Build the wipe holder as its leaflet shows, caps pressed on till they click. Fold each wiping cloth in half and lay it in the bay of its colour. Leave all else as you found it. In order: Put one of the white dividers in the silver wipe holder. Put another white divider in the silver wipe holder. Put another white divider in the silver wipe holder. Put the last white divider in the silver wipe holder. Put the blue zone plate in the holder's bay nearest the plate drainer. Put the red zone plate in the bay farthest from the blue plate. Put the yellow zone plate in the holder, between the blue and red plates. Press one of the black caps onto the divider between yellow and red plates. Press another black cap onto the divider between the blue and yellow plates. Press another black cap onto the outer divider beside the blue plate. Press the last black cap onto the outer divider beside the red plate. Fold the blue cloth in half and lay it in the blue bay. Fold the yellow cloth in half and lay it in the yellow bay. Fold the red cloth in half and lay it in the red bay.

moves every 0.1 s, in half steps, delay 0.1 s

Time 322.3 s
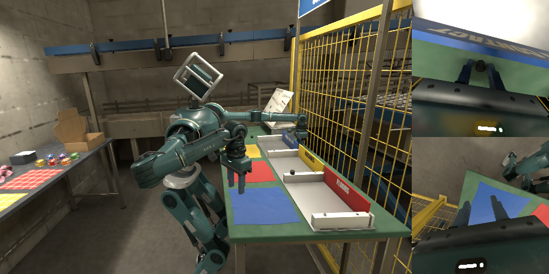C517 R524606417499600500449499586046e454571395 L655643590500600500502500600035e581583604

hold
hold
L500500500500500500466
hold
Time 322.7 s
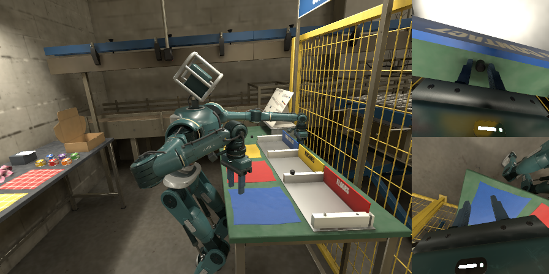C517 R524606417499600500449499586046e454571395 L655643590500600500502500600034e581583604

hold
hold
hold
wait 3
L500482500
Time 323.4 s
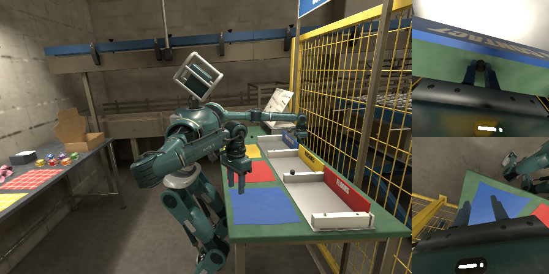C517 R524606417499600500449499586046e454571395 L655643590500600500502500600020e581583604

L500460500
L500436500
L500420500
L499412499
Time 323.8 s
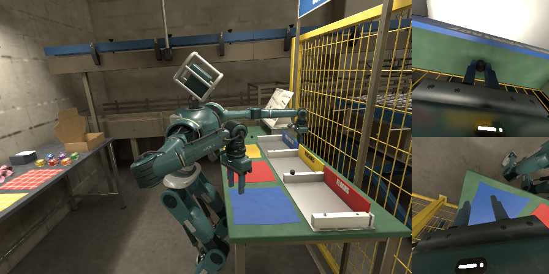C517 R524606417499600500449499586046e454571395 L655632590500600500502500600020e581579605

L493416496
L472436483
L449460469
L431482462e474500559
